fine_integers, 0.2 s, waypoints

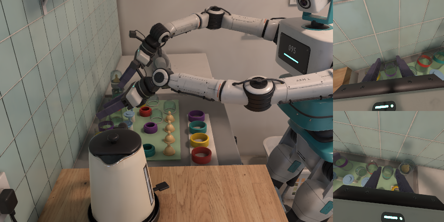R 743 -254 150, 64 -9 -77, -14 -99 0, 52. L 818 -28 141, 81 -29 -51, -34 -94 0, 58. Base. Camera 738 1024 679, -12 -87 -47, -99 16 -4
74350,-25434,15011,28980,-2013,10563,5200,81756,-2825,14144,25599,-4450,14521,5758,0,0,0

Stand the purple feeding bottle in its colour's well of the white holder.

74360,-25437,15016,28982,-2014,10560,5200,81816,-2846,12452,25601,-4438,14533,5758,-1,0,0
